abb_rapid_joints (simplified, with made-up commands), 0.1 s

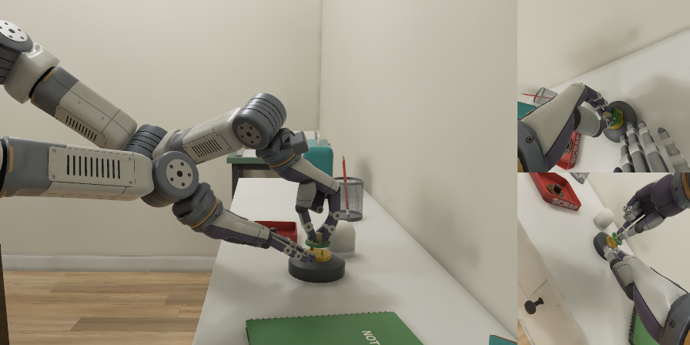R joints 67 -12 -90 51 -133 38 -159, 610 236 11, 18 3 -98, 59 80 14, 30, tips 55 104 75, 27 143 97, 4 153 102, -18 145 97, -40 122 87. L joints 45 28 -29 76 7 -92 63, 675 361 73, 0 0 -100, -64 -77 0, 7, tips 15 -36 123, 24 -58 125, 6 -58 124, -10 -42 56, -22 -41 51. Torso joints 687. Base. Camera 938 -407 318, -43 88 -17, 90 44 0
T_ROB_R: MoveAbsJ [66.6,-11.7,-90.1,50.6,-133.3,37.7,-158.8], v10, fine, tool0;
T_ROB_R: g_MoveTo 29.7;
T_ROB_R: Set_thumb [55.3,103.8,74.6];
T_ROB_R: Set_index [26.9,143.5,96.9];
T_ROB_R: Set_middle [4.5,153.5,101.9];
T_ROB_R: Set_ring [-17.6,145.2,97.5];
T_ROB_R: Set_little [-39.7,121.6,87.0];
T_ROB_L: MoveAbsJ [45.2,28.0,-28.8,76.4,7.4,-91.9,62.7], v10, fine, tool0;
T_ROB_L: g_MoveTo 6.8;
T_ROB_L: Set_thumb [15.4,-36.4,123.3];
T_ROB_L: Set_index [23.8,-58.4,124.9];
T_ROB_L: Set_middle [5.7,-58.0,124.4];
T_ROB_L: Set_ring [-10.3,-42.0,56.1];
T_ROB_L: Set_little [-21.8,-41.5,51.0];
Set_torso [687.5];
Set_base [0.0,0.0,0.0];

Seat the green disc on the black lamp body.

T_ROB_R: g_MoveTo 29.4;
T_ROB_R: Set_thumb [55.4,103.7,74.6];
T_ROB_R: Set_index [26.8,143.9,96.8];
T_ROB_R: Set_middle [4.7,153.3,101.5];
T_ROB_R: Set_ring [-17.9,144.6,97.9];
T_ROB_R: Set_little [-39.8,123.6,83.9];
T_ROB_L: MoveAbsJ [45.0,28.1,-28.8,76.4,7.4,-91.6,62.6], v30, fine, tool0;
T_ROB_L: g_MoveTo 0.0;
T_ROB_L: Set_thumb [16.2,-46.6,119.9];
T_ROB_L: Set_index [22.5,-52.6,123.0];
T_ROB_L: Set_middle [5.5,-52.8,121.9];
T_ROB_L: Set_ring [-10.1,-41.9,56.1];
T_ROB_L: Set_little [-21.4,-41.4,50.9];
Set_base [0.0,-0.1,0.0];
